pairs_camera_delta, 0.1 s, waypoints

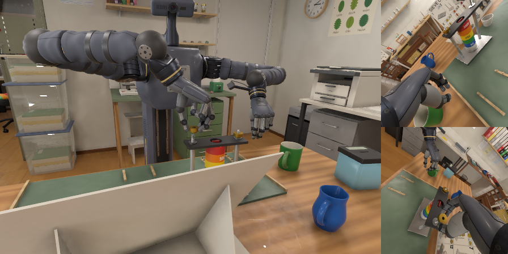R 8 -1 576, -2 95 31, 98 -4 17, 20, tips 15 29 124, 24 64 125, 6 65 125, -10 43 56, -22 42 51. L 243 27 812, -2 95 30, -4 -31 95, 11, tips 15 -34 124, 24 -60 126, 6 -60 126, -10 -40 66, -21 -39 59. Base. Camera 411, 2 -95 -31

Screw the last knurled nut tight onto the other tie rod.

R: position x=+0 y=+0 z=+0 grip=-16 thumb thumb_x=+1 thumb_y=+9 thumb_z=-3 index index_x=-1 index_y=-5 index_z=-2 middle middle_x=+0 middle_y=-4 middle_z=-2 ring ring_x=+0 ring_y=+0 ring_z=+0 little little_x=+1 little_y=+0 little_z=+0 | L: position x=+0 y=+0 z=+0 grip=-1 thumb thumb_x=+0 thumb_y=+0 thumb_z=+0 middle middle_x=+0 middle_y=+0 middle_z=+0 ring ring_x=+0 ring_y=+0 ring_z=+0 little little_x=+0 little_y=+0 little_z=+0 | base forward=+0 left=+0 turn_left=+0.0
